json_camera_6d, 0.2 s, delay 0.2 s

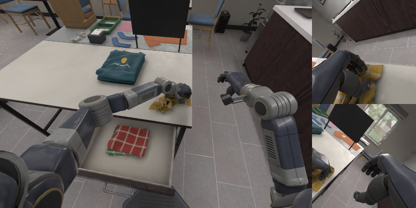R 290 -71 571, -2 17 98, -4 -98 17, 52, tips 15 13 125, 21 81 125, 4 80 125, -13 81 122, -28 83 109. L 168 -30 786, 17 52 84, -83 54 -17, 25, tips 16 -34 121, 21 -71 125, 4 -76 124, -12 -76 122, -27 -78 109. Base. Head 5 52. Camera 1429, 0 -61 -79
{"right": {"position": [0.290, -0.071, 0.571], "rotation": [-0.999, 0.040, -0.031, -0.045, -0.984, 0.171], "gripper": 0.052, "thumb": [0.015, 0.013, 0.125], "index": [0.021, 0.081, 0.125], "middle": [0.004, 0.080, 0.125], "ring": [-0.013, 0.081, 0.122], "little": [-0.028, 0.083, 0.109]}, "left": {"position": [0.168, -0.030, 0.786], "rotation": [0.537, 0.664, -0.520, -0.827, 0.538, -0.167], "gripper": 0.025, "thumb": [0.016, -0.034, 0.121], "index": [0.021, -0.071, 0.125], "middle": [0.004, -0.076, 0.124], "ring": [-0.012, -0.076, 0.122], "little": [-0.027, -0.078, 0.109]}, "base": [0.000, 0.000, 0.000], "head": [0.087, 0.907]}

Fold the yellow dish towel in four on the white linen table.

{"right": {"position": [0.290, -0.071, 0.571], "rotation": [-0.999, 0.041, -0.030, -0.045, -0.984, 0.172], "gripper": 0.052, "thumb": [0.015, 0.013, 0.125], "index": [0.021, 0.080, 0.125], "middle": [0.004, 0.080, 0.125], "ring": [-0.013, 0.082, 0.122], "little": [-0.027, 0.083, 0.109]}, "left": {"position": [0.171, -0.029, 0.790], "rotation": [0.498, 0.685, -0.532, -0.857, 0.484, -0.179], "gripper": 0.009, "thumb": [0.017, -0.040, 0.120], "index": [0.021, -0.063, 0.124], "middle": [0.004, -0.066, 0.124], "ring": [-0.012, -0.065, 0.122], "little": [-0.028, -0.068, 0.109]}, "base": [0.000, 0.000, 0.000], "head": [0.086, 0.907]}
